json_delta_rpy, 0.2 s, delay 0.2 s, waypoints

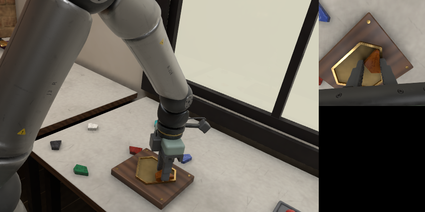R 435 -95 44, 0 0 -100, -60 -80 0, 31. Camera -86 -412 544, 73 51 -45, 62 -78 13

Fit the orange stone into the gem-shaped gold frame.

{"arm": {"position": {"x": 0.0, "y": 0.0, "z": -1.5}, "rotation": {"roll": 0.0, "pitch": 0.0, "yaw": -0.6}, "grip": 0.30}}
